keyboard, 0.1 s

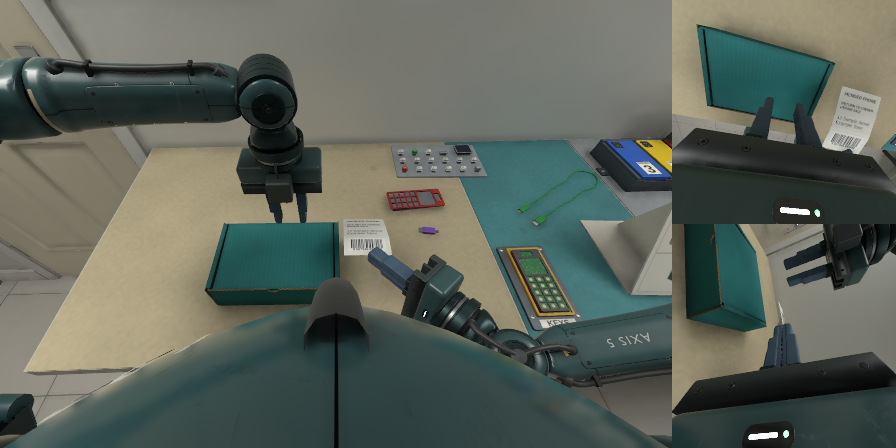R 65 382 230, -66 12 74, -1 -99 15, 0. L -76 364 304, 0 100 0, 100 0 3, 30. Base. Head 0 52. Camera 537, 0 79 61, 100 0 0

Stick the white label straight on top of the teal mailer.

R> x1 B 1 8 0.0
